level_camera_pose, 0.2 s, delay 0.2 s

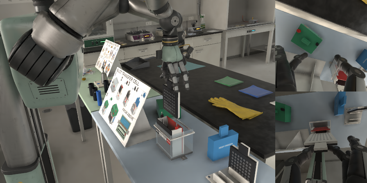R 109 321 886, 0 100 0, 39 0 -92, 30, tips 0 -26 145, 23 78 145, 0 22 146, -23 78 145. L 181 422 1164, 1 100 -1, 62 -2 -79, 74, tips 0 47 145, 23 -100 131, 0 -45 146, -23 -101 130. Base. Camera 643, -3 37 93, 100 7 0
R527580471500600500539500408030t500500500i500500500m500500500r500500500 L545605541501600499562498421074t500500500i500500500m500500500r500500500 B500500500

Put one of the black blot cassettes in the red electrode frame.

R527581472500600500540500409016t500512496m500479492 L535616557501600499519499402075t500501500i500497497r500499499
